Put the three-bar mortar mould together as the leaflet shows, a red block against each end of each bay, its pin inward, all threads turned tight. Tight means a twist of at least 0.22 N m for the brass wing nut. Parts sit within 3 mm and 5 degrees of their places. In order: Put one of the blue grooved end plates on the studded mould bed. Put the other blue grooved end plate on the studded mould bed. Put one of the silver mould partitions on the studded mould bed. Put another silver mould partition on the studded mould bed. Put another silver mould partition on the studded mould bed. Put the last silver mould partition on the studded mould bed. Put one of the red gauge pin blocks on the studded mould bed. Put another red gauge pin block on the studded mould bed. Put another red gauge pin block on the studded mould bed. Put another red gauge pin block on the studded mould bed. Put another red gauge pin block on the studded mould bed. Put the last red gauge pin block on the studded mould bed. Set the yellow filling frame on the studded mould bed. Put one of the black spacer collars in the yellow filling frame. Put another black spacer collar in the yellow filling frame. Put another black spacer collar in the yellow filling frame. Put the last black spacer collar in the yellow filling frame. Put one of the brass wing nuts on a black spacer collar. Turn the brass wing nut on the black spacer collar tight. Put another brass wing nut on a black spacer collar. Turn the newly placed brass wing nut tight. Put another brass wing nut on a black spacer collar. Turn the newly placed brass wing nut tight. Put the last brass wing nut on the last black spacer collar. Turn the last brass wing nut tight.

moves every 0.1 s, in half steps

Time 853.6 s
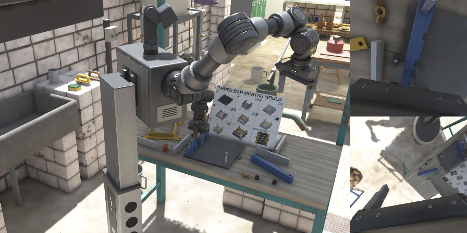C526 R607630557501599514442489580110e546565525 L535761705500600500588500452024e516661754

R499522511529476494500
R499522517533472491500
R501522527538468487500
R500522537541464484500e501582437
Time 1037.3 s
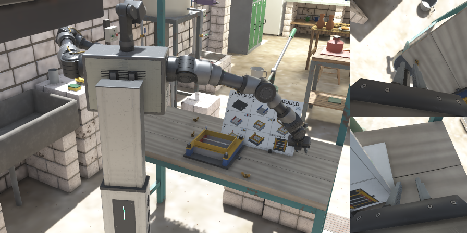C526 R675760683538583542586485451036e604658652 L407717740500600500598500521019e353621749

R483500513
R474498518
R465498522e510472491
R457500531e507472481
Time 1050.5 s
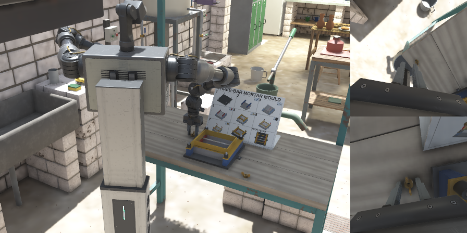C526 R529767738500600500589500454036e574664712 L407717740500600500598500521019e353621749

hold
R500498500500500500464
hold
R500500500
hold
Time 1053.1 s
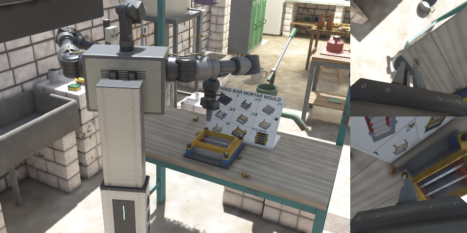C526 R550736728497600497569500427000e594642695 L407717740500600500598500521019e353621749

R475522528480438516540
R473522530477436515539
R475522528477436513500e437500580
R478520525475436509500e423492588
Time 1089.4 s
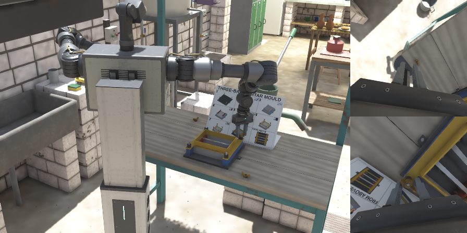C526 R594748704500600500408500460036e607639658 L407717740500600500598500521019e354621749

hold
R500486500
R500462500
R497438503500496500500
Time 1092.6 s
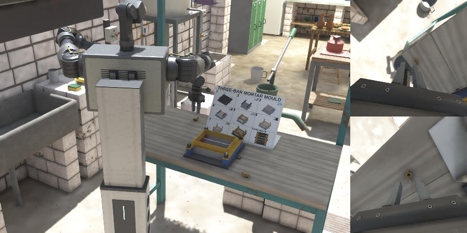C526 R536752789500600500560500420036e541651735 L407716740500600500598500521019e354621749

hold
hold
hold
R502498501
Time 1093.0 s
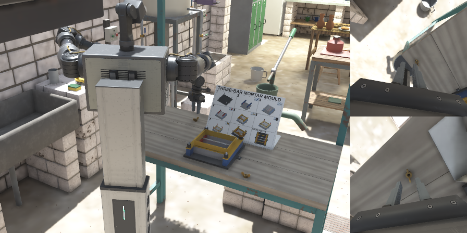C526 R536752789500600500560500420036e541651735 L407717740500600500598500521019e354621749

hold
R500500500
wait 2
R500516500
R501532498
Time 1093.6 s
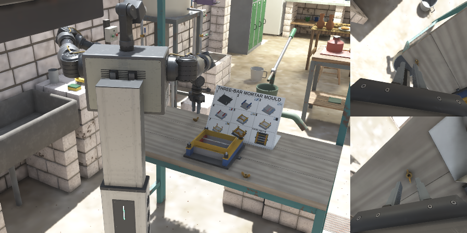C526 R536753789500600500560500420036e540652735 L407717740500600500598500521019e354621749

R501548498
R500554500
R498552501
R500544500
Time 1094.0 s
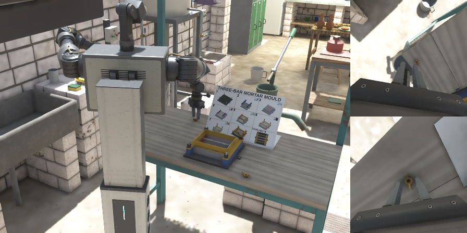C526 R536763789500600500560500420036e533662734 L407717740500600500598500521019e354621749

R500526500
hold
hold
hold
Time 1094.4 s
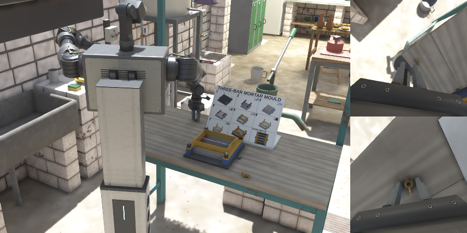C526 R536766789500600500560500420036e529666734 L407717740500600500598500521019e354621749

hold
R500500500500500500464
hold
hold
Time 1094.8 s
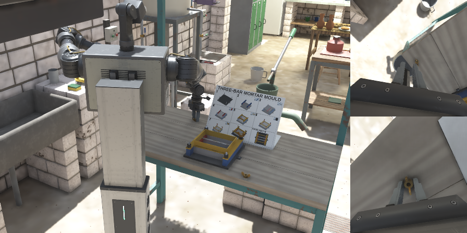C526 R536766789500600500560500420021e529666734 L407717740500600500598500521019e354621749

hold
R500498500
R500484500
R500468500
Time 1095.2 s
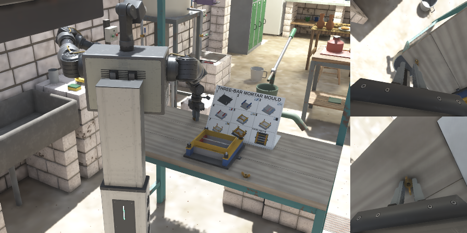C526 R536765789500600500560500420020e530665734 L407717740500600500598500521019e354621749

R500448500
R498436492498502501500
R489428474498508501500e574424498
R478426450500516500500
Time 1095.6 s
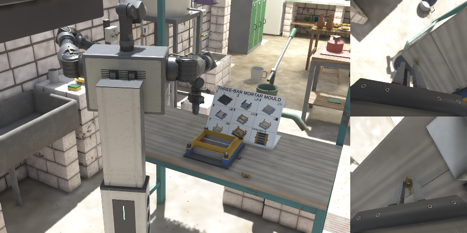C526 R535751786500600500557500418020e543652734 L407717740500600500598500521019e354621749

R475436426500524500500
R480450412498530501500
R496468404498534501500
R510480402498536501500
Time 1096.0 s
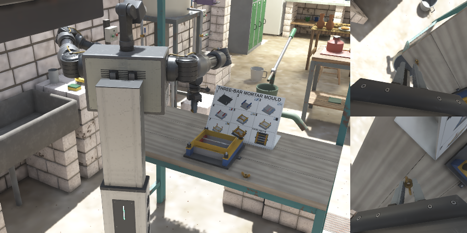C526 R532742768501600501538501407020e562643727 L407717740500600500598500521019e353621749

R527490401498536501500
R537496402498536501500
R546500404498538501500e574498436
R547502408499538502500e565498436
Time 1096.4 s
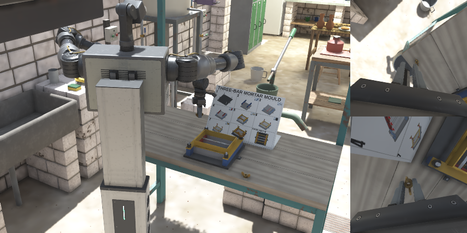C526 R540741748500600501512501401020e578643715 L407717740500600500598500521019e354621749

R544506411498534501500
R537508417498532501500
R528508430500526500500
R519506447500520500500
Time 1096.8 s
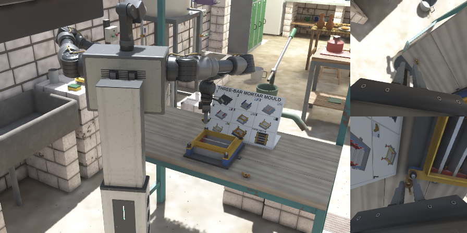C526 R547742732500600501491501400020e589644701 L407717740500600500598500521019e354621749

R508504469
R501502489498504501500
L498500501
hold
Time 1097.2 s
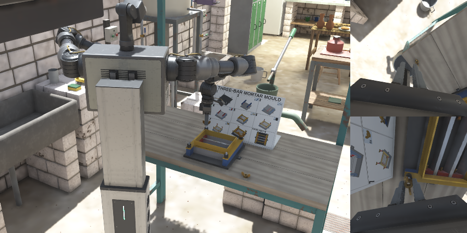C526 R548743730500600500487500401020e591644699 L407717740500600500598500521019e354621749

hold
R500504500
R502510499
R500512500
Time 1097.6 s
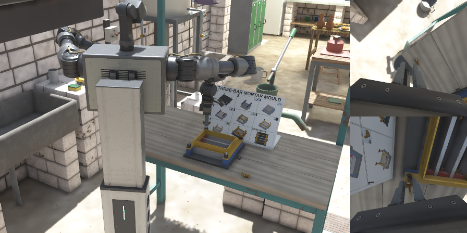C526 R548744730500600500487500401020e591645699 L407716740500600500598500521019e353621749

R500512500
R500512500
R500510500
R500506500
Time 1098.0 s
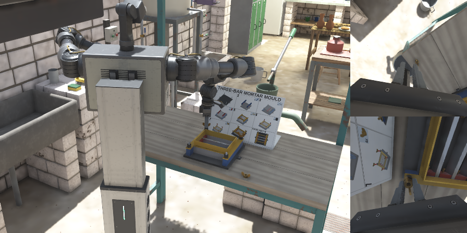C526 R548746730500600499487499401021e591646699 L407717740500600500598500521019e353621749

R500504500502508499500
R500502500502546499500
R500502500500588500500e498504501
R500502500500612500500
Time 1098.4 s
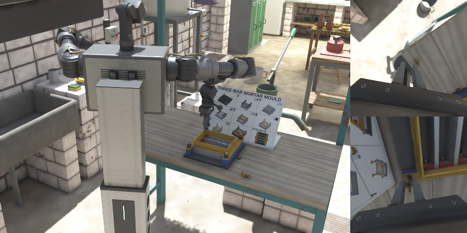C526 R548746730500600500448500414020e591647699 L407717740500600500598500521019e353621749

R500502500500614500500
R500502500500616500500
R500502500500616500500
R500502500500616500500e499506498
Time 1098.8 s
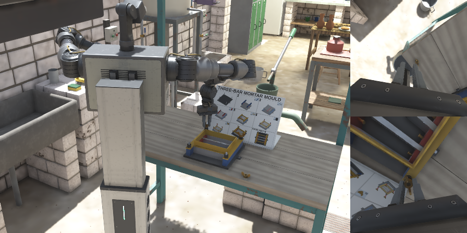C526 R548746730500600500402500480020e591649697 L407716740500600500598500521019e353621749

R500502500500608500500
R500502500500570500500
R500502500500528500500
hold
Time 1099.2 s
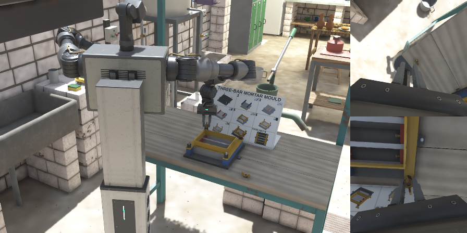C526 R548747730500600500402500522020e591650697 L407716740500600500598500521019e353621749

hold
R500502500500500500525
hold
hold
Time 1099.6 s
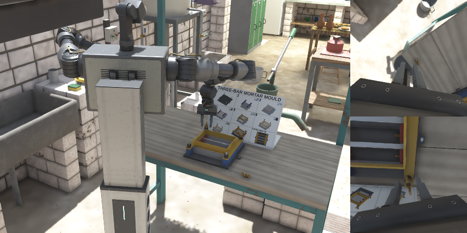C526 R548747730500600500402500522045e591650697 L407717740500600500598500521019e353621749

hold
R500498500500498500500
R502486501500486500500
R508478508500476500500
